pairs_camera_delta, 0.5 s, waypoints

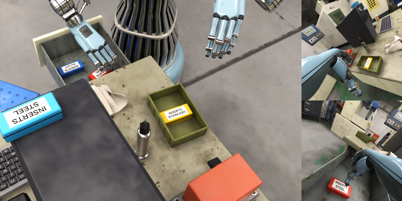R -180 -160 1271, 3 48 87, 70 61 -36, 62, tips 16 50 128, 25 128 128, 7 128 127, -11 129 122, -28 131 106. L 184 -186 979, -8 56 82, 21 -80 56, 108, tips 16 -23 126, 25 -155 127, 6 -155 127, -11 -156 122, -28 -156 103. Camera 1614, 8 -56 -82

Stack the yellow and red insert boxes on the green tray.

R: position x=-26 y=+47 z=+83 rotation rx=+2.2 ry=-1.2 rz=-2.4 grip=-1 thumb thumb_x=+0 thumb_y=-1 thumb_z=+0 index index_x=+0 index_y=+1 index_z=+0 middle middle_x=+0 middle_y=+0 middle_z=+0 ring ring_x=+0 ring_y=+0 ring_z=+0 little little_x=+0 little_y=+0 little_z=+0 | L: position x=+0 y=+0 z=+0 rotation rx=+0.0 ry=+0.0 rz=+0.0
